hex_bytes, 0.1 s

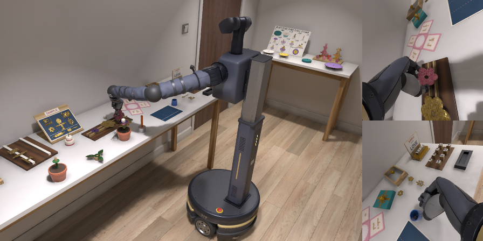R 49 894 2074, -77 63 7, 31 28 91, 0, tips 21 44 81, 18 48 125, 7 44 75, -10 40 66, -22 39 59. L -371 946 1758, -18 98 -2, -15 -5 -99, 20, tips 15 -22 125, 15 -72 125, 6 -44 74, -10 -40 66, -21 -39 59. Base. Camera 1005, 2 49 87, 100 -4 0

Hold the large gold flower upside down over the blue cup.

800800800800800800FFF8008008008008008008008008008008008008008008008138117E9800800800CAA800800800800800800800800800800800800800800800800800800
